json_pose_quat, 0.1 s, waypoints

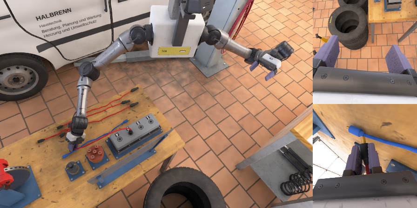R 577 -651 54, 55 -36 -75, -41 67 -62, 16. L 387 412 476, 45 -71 -55, -89 -36 -27, 94. Camera 1040 -337 1263, -52 16 -84, 12 99 11
{"right": {"position": [0.577, -0.651, 0.054], "rotation": [0.216, -0.297, 0.889, -0.276], "gripper": 0.016}, "left": {"position": [0.387, 0.412, 0.476], "rotation": [0.159, 0.692, -0.544, 0.447], "gripper": 0.094}}

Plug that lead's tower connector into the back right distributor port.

{"right": {"position": [0.593, -0.610, 0.119], "rotation": [0.285, -0.271, 0.910, -0.130], "gripper": 0.000}}
